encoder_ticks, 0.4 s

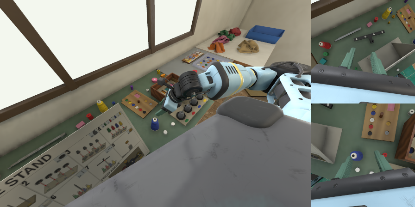R joints 93 69 -83 136 -115 61 27, 415 -217 947, 37 33 -87, 68 -73 1, 60. L joints 121 86 -77 130 -85 78 21, 416 345 1124, 46 -21 -86, -43 -90 0, 42. Torso joints 453. Base. Head -30 50. Camera 152 -39 1364, 56 -32 -77, -50 -87 0
3103,2838,1102,3590,737,2739,2353,60,3430,3025,1166,3529,1078,2940,2286,42,453,0,0,2048,1706,2617

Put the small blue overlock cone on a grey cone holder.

3077,2769,1096,3605,673,2760,2410,60,3430,3026,1166,3529,1078,2939,2285,42,453,0,0,2048,1706,2617
